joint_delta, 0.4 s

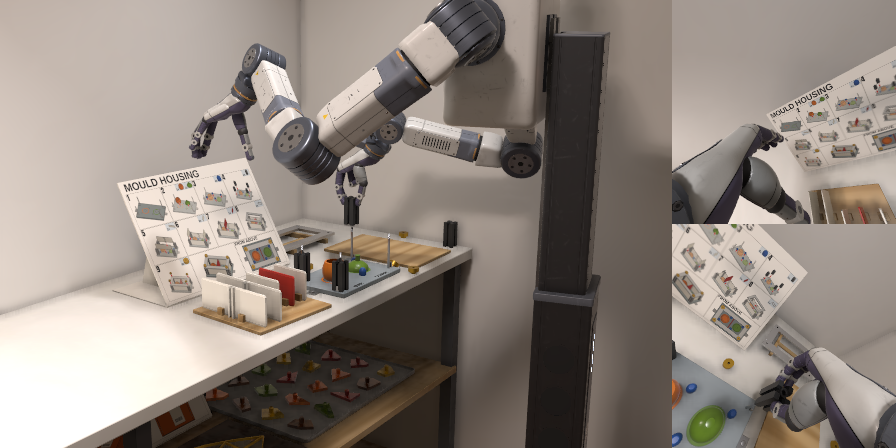R joints -8 27 -2 114 10 -70 28, 464 -330 173, 0 0 -100, 97 -25 0, 22, tips 15 28 124, 23 65 125, 6 65 125, -10 43 55, -22 42 51. L joints 48 10 -45 92 15 -92 45, 624 37 341, 0 0 -100, -100 0 0, 96, tips 15 12 123, 21 -106 124, 4 -106 125, -13 -107 122, -28 -104 102. Torso joints 915. Base. Camera -283 1721 666, 35 -90 -25, -93 -36 0

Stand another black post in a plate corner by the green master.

R500496495487494509499485t502523492i499488496m500487495r500499500l501500500 L500500500501500500500500 B500500500
